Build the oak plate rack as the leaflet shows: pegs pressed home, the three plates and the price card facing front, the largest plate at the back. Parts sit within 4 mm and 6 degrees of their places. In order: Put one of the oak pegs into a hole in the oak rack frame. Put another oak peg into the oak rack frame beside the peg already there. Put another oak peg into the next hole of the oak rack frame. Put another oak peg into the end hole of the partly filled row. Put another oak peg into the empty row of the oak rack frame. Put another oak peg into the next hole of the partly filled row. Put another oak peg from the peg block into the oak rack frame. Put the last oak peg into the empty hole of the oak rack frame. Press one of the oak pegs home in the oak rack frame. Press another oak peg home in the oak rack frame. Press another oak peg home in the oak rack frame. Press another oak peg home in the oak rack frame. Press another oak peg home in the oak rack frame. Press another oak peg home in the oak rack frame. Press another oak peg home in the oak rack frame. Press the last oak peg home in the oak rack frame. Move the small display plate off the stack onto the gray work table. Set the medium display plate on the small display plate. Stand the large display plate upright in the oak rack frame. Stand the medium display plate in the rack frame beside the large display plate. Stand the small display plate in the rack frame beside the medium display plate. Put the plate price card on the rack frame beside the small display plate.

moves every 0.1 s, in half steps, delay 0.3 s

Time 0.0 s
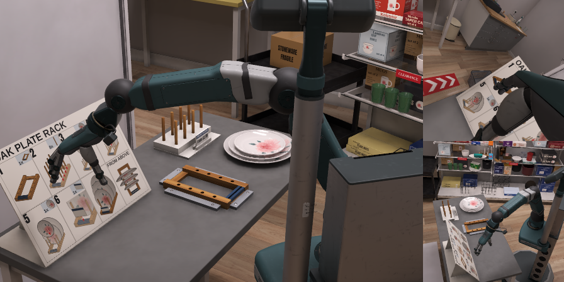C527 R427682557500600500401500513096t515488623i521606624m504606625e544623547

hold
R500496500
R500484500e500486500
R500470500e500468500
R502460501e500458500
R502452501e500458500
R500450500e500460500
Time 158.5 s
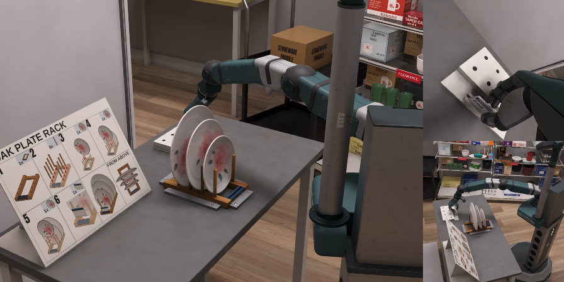C527 R496724705528596499419524554015t515532624i524562625m507561626e562649626

Rt500504500i500495500m500494500
Rt500504500i500495500m500495500
Rt500499500i500495500m500499499
Rt500501500i500498500m499497499
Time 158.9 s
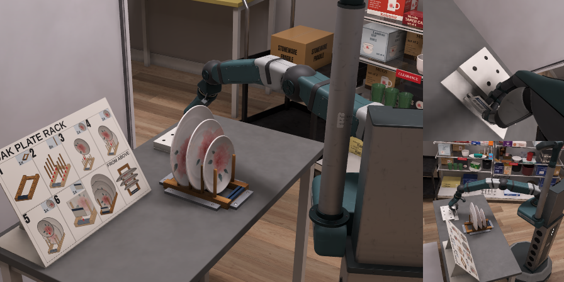C527 R496724705528596499419524554005t515536624i524557625m507555626e562649626

Rt500506498i500499499m499496498
Rt501509497m499495498
R500498500i499499499
R499496502i499498499m500495498
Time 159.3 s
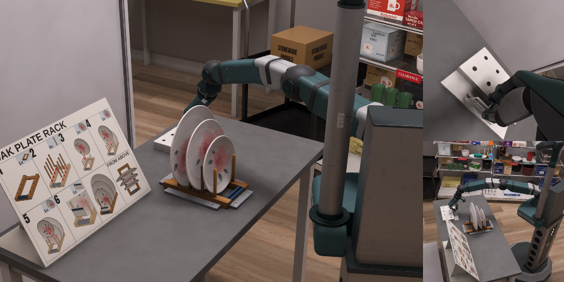C527 R496724705528596499419524554003t515535625i524553626m506553626e562649626

R499492502t500507498i499497499
R496488502
R492480504
R491472506
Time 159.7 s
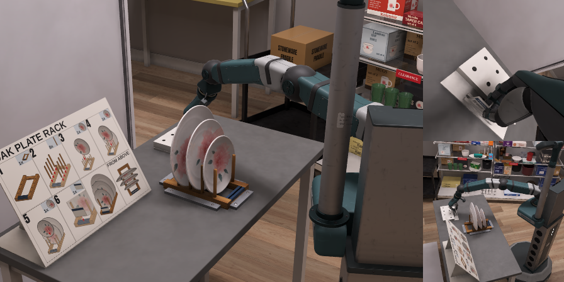C527 R496723705528596499419524554001t515537624i523554625m506553626e562650626

R499468502
R512462493500502500500
R531468482501504503500
R550482468502506504500
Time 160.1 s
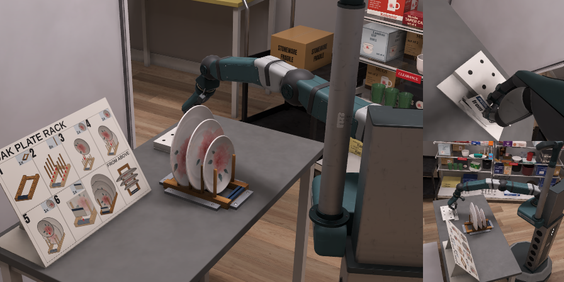C527 R494718706528596499419524554000t515537624i523553625m507552626e562652626

R563492460501508503500
R574494453499510504500
R586496442501512506500
R592496434501514506500
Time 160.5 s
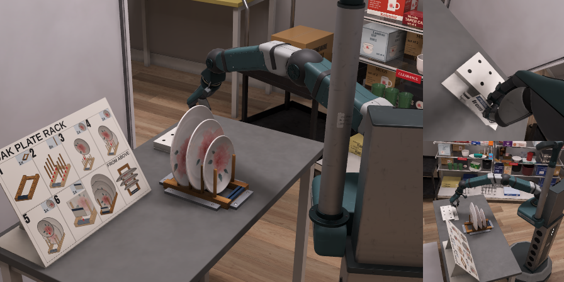C527 R502713701526597499421522557000t515538624i523553625m507552626e568628621

R593498432501514506500
R588500429501512506500
R583500421499512504500
R579502416499512504500
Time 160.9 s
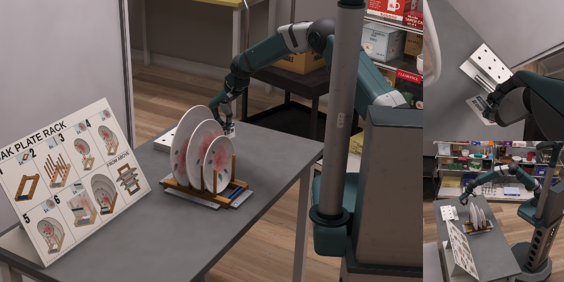C527 R520712688521598499426517565000t515538624i523553625m507552626e580607611

R573504414501510506500
R564504410501508506500
R557504406501506506500
R538504403501500506500
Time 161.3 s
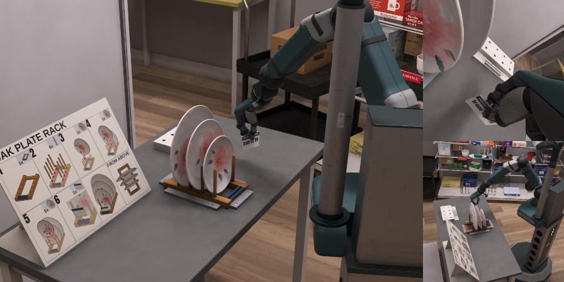C527 R537712671515599499431511572000t515538624i523553625m507552626e590595599

R512504402499494504500
R484504408499488504500
R461504417499484504500
R446504426499482504500
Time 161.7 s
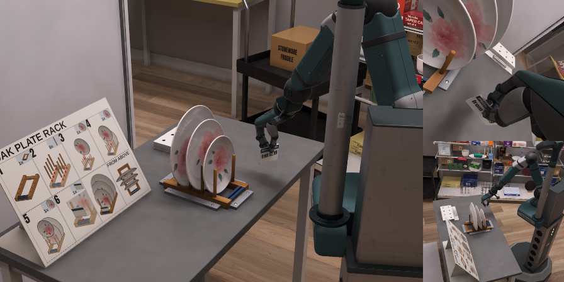C527 R547712650510600501432506573000t515538624i523553625m507552626e597588586

R437504432498480503500
R434504440498480503500
R436506448498482503500
R444510465499486502500
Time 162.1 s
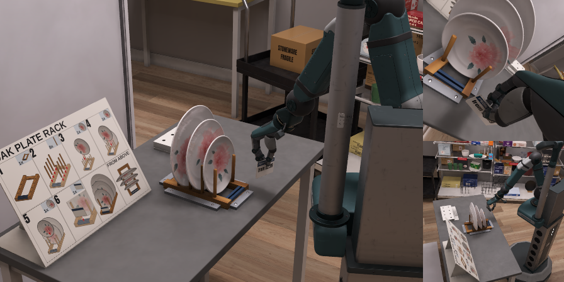C527 R539713633506600502424504564000t515538624i523553625m507552626e595587581

R452512485499492502500
R462512496499496502500
R468512501499496502500
R480508501
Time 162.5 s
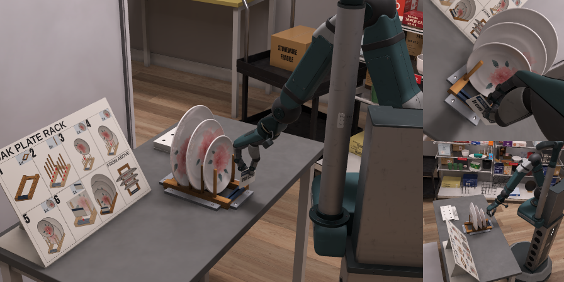C527 R527715624505600502416503555000t515538624i523553625m507552626e589588581

hold
R498500499
hold
hold
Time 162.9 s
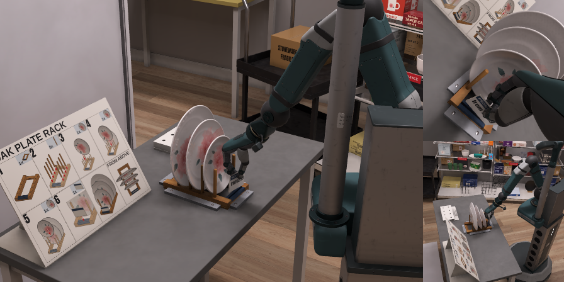C527 R521717625505600502415503553000t515538624i523553625m507552626e585590583

R499502497504494498500
R497504493508484496500
R497506493508486496500
hold
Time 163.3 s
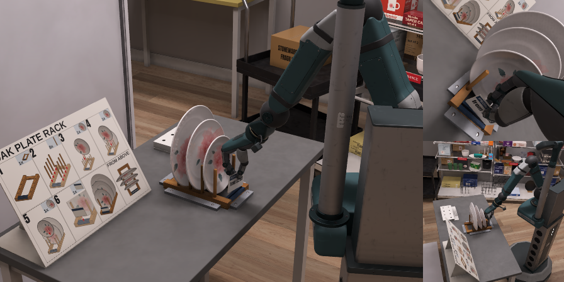C527 R521717625505600502415503553000t515538624i523553625m507552626e585590583

R500502500
R500502500
hold
hold
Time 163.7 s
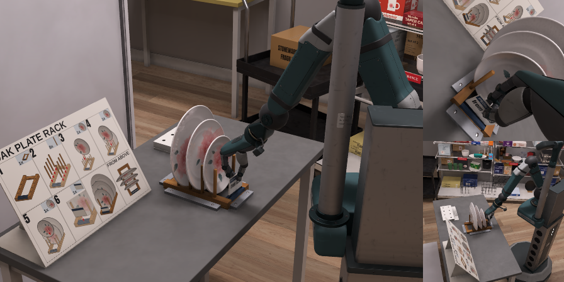C527 R521718624507600507411503546000t515538624i523553625m507552626e584591583

R500504500
R500508500
R502510501
R503512502
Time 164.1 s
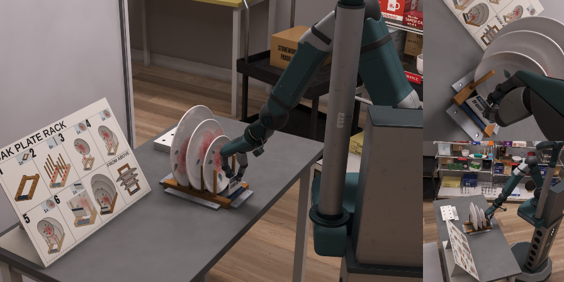C527 R521718624506600507411503546000t515538624i523553625m507552626e584591583

R502516501
R500518500
R500512500
hold
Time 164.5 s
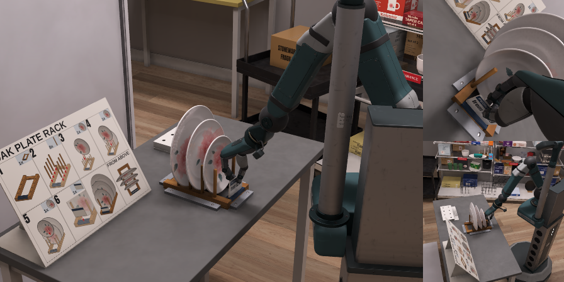C527 R521721624507600507411503546000t515538624i523553625m507552626e582592585

hold
Rt500505499i500499500
R500498500t500502500m500499500
R500496500t500499500i500501500m500501500
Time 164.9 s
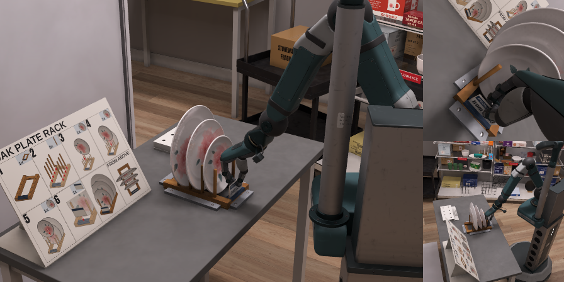C527 R521723624507600507411503546000t515538624i523554625m507552626e581593586

Rt500497500i500503500m500503500
R500496500t500495500i500505500m500505500
R501492498t500492500i500507500m500511499
R502482497t500496500m500508499
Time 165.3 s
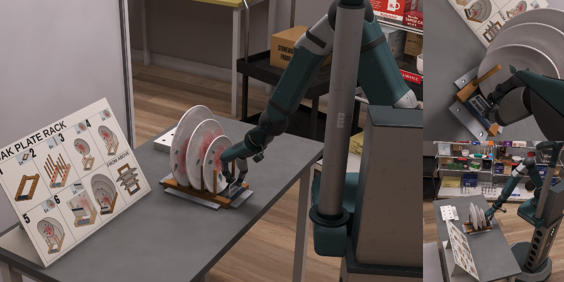C527 R521722624507600507411503546002t515536625i524554625m507553626e581593585

R505470496t500499500
R514462493
R523456487
R528444483
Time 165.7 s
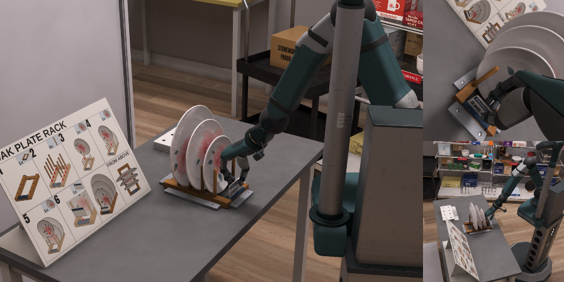C527 R521720624507600507411503546016t515530624i524561625m507562625e584591583

R528432483
R527424484
R524422485
R520432487
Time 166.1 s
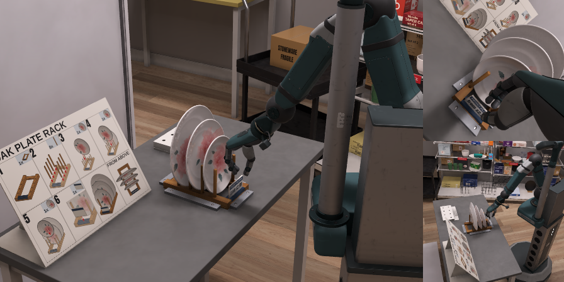C527 R526708621506600507411502546016t515531625i524562625m507563625e597585575

R515448491500502500500
R508470496
hold
hold
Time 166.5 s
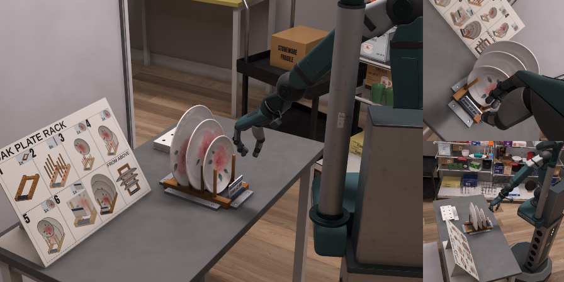C527 R531693618506600507412502547016t515531625i524562625m507563625e611582565

hold
hold
R500500500500500500500
hold
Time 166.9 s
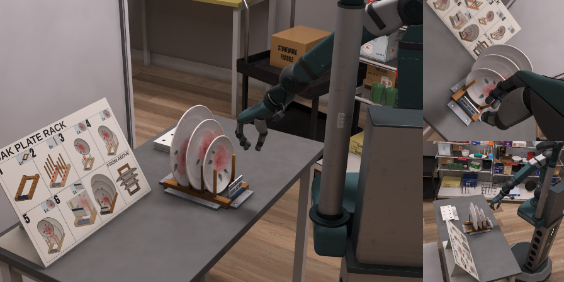C527 R532690617506600507412502547016t515531625i524562625m507563625e612582564

hold
hold
hold
hold
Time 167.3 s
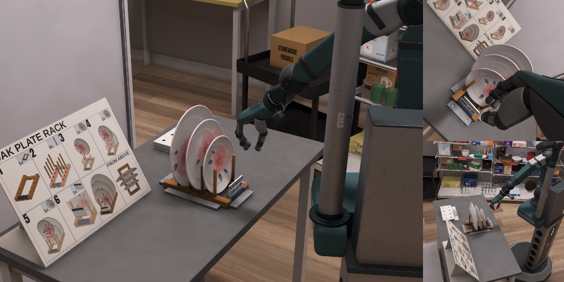C527 R532690617506600507412502547016t515531625i524562625m507563625e612582564

hold
hold
hold
hold
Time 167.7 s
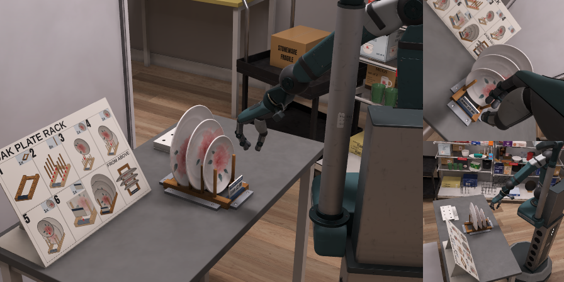C527 R532690617506600507412502547016t515531625i524562625m507563625e612582564

done
